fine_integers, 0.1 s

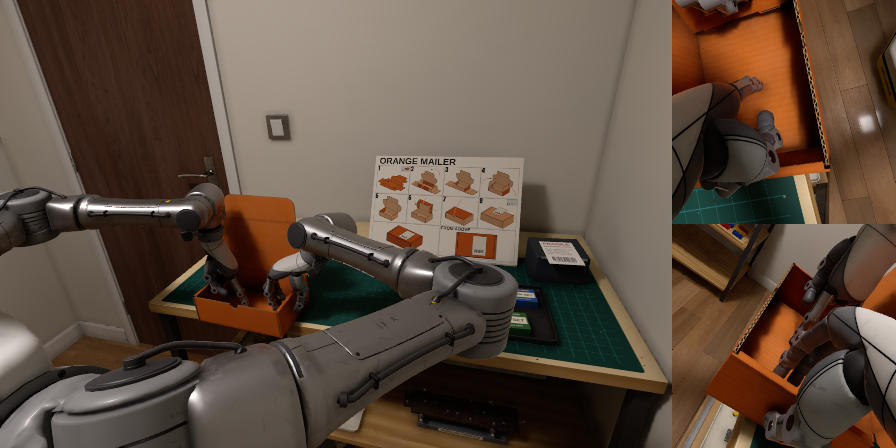R 610 -86 893, 0 8 -100, 7 99 8, 34, tips 15 29 133, 24 78 136, 6 80 135, -11 79 131. L 604 133 904, -22 59 -78, -27 73 62, 0, tips 29 -91 94, 29 -158 101, 6 -43 69, -10 -40 63. Base. Camera -42 -444 1419, 86 30 -41, 29 -95 -7
61010,-8626,89286,1040,31354,1184,3385,1512,2913,13319,2437,7825,13558,638,8010,13510,-1126,7859,13115,60356,13299,90375,4988,-28121,-9853,0,2882,-9070,9410,2900,-15779,10114,552,-4306,6945,-1015,-4017,6319,0,0,0

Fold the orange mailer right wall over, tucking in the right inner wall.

61138,-8835,88963,1043,31365,261,2752,1497,3122,13324,2447,7314,13492,639,7837,13510,-1127,7805,13116,60189,13820,89535,5031,-27595,-10913,0,2883,-9064,9474,2570,-14580,11350,568,-4320,6914,-1011,-4009,6317,7,-10,0
